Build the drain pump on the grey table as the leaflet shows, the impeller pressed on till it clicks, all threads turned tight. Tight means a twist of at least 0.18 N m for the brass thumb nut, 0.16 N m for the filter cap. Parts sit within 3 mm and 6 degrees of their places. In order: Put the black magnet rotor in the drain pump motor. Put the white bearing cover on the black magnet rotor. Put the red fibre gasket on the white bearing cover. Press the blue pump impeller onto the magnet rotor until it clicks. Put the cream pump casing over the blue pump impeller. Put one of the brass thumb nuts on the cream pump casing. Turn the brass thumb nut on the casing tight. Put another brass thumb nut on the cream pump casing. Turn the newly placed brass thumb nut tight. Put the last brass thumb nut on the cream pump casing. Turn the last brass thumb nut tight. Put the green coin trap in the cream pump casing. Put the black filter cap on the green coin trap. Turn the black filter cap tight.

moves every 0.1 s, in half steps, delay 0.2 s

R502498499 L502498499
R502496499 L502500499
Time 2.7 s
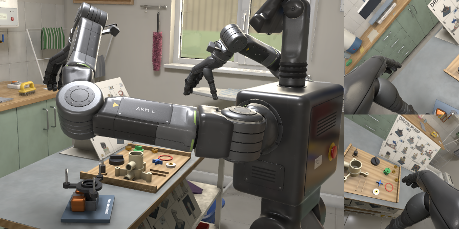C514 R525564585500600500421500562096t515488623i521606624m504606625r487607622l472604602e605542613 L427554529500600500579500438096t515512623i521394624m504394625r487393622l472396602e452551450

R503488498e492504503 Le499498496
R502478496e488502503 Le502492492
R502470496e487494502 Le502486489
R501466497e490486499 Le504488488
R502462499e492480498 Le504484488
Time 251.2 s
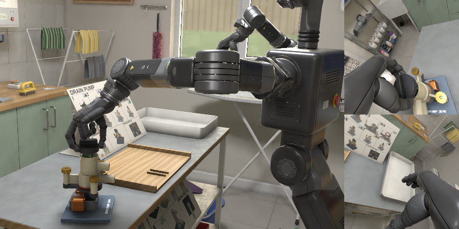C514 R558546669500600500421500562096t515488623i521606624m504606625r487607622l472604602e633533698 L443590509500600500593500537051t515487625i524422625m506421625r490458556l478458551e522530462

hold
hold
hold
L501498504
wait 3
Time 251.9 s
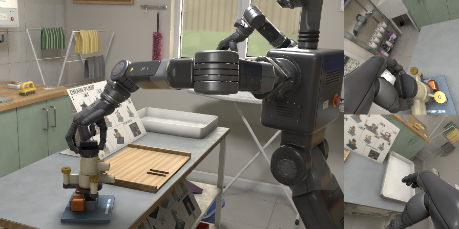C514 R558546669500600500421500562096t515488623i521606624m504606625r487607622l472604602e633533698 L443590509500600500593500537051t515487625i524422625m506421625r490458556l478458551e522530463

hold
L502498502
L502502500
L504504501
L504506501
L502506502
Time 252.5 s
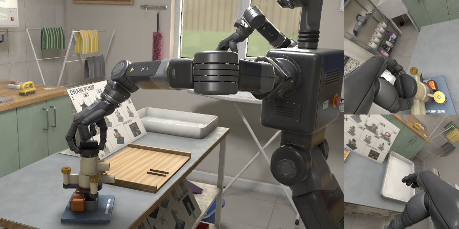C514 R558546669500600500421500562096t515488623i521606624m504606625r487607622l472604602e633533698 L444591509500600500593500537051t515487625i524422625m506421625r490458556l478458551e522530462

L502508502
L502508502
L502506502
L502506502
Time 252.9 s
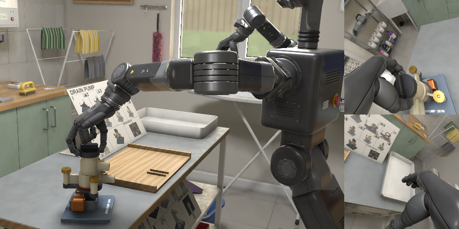C514 R558546669500600500421500562096t515488623i521606624m504606625r487607622l472604602e633533698 L444593509500600500593500537051t515487625i524422625m506421625r490458556l478458551e522530463

L502504502
hold
hold
Lt500482498i499510499m500508498r500499499
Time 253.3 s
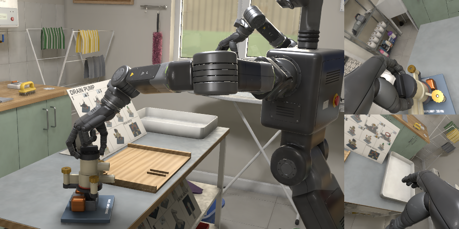C514 R558546669500600500421500562096t515488623i521606624m504606625r487607622l472604602e633533698 L444594510500600500593500537051t515487625i524422625m506421625r490458556l478458551e522531463

L500500502500508500500
L500500502500546500500t500482497
L502502502500584500500
L504500503500594500500
L502500502500580500500
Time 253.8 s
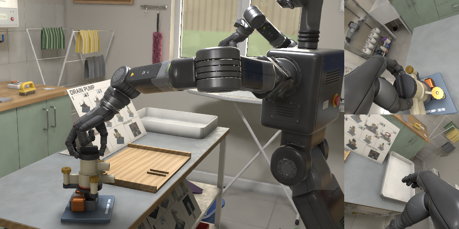C514 R558546669500600500421500562096t515488623i521606624m504606625r487607622l472604602e633533698 L444594510501600500600499510051t515487624i524422626m506421625r490457556l478458551e526526461

L502500502500570500500e510480500
L502500502500566500500
L502500502500566500500
L502500502500566500500
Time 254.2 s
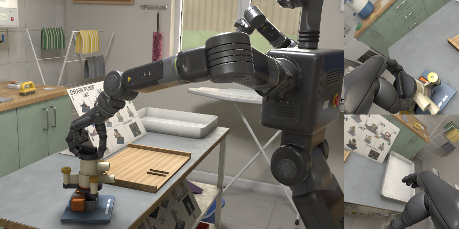C514 R558546669500600500421500562096t515488623i521606624m504606625r487607622l472604602e633533698 L444594510501600499591499459051t515487624i524422626m506421625r490457556l478458551e528522460

L502500502502566500500
L502500502500576500500
L502500502500588500500
L502500502500600500500
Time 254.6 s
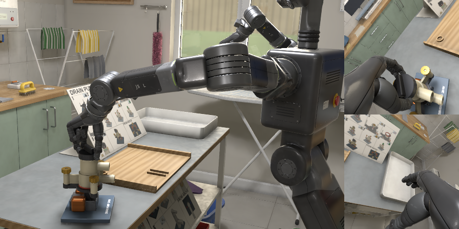C514 R558546669500600500421500562096t515488623i521606624m504606625r487607622l472604602e633533698 L444594510500600500562500422051t515487624i524422626m506421625r490457556l478458551e526529460

L502500502500608498500
L504500503500602498500
L503500505500564498500
Lt502482498i498510499
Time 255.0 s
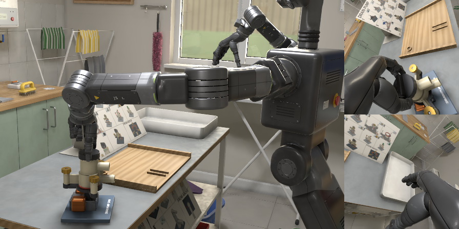C514 R558546669500600500421500562096t515488623i521606624m504606625r487607622l472604602e633533698 L444594510500600500497500400051t515487624i524422626m506421625r490457556l478458551e514542468

L504498503498504500500
hold
Lt502483498i499508499m500507498
Lt501492499i500503499m500503499
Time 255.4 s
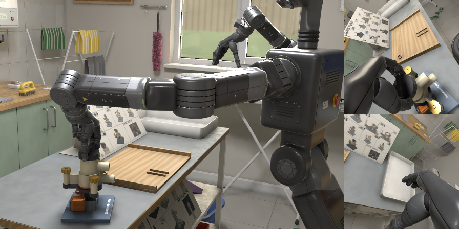C514 R558546669500600500421500562096t515488623i521606624m504606625r487607622l472604602e633533698 L444594510500600500486500401051t515488624i523423626m506422625r490457556l478458551e511544470

L500498500t501500500i500499500m500499500
L500488500500498500500t500501500i500499500
L500474500500496500500t500501500i500498500m500498500
L513472506500488502500t500502500i500498500m500498500
L532482513500480502500t500503500i500496500m500496500
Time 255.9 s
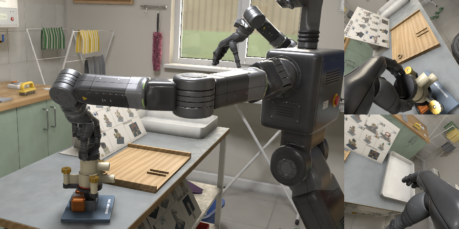C514 R558546669500600500421500562096t515488623i521606624m504606625r487607622l472604602e633533698 L444592510500600500487500401055t515490624i523420626m506420625r490457556l478458551e511544470

L537494526500472500500t500502500i500494500m500496500r500502504l500502504
L522496542500470500500i500496500r500501503l500501503
L496498530500470500500r500502507l501502506
L473498502500470500500m500499501r500501504l500501503
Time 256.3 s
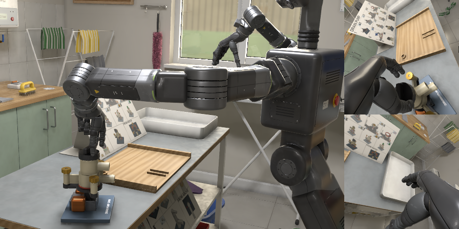C514 R558546669500600500421500562096t515488623i521606624m504606625r487607622l472604602e633533698 L449590516500600500506500400062t515492624i523415626m506416625r490459559l478460554e518538465

L458498486500470500500
L455498487502472500500r500500502l500500502
L458498500502472500500t500499500r500500502
L460498510500472502500r500500502
